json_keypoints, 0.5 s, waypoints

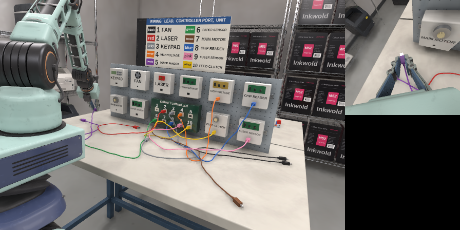R 595 418 79, 60 38 -70, 54 -84 0, 15. Base. Camera -257 -544 369, 85 46 -24, 49 -87 7
{"arm": {"points": [523.5, 371.6, 163.3, 585.7, 432.4, 78.8, 604.5, 403.1, 78.7]}, "base": [0.0, 0.0, 0.000]}

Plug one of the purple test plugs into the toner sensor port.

{"arm": {"points": [506.1, 247.0, 228.6, 580.3, 290.9, 144.6, 588.3, 272.6, 144.5]}, "base": [0.1, 0.0, 0.000]}
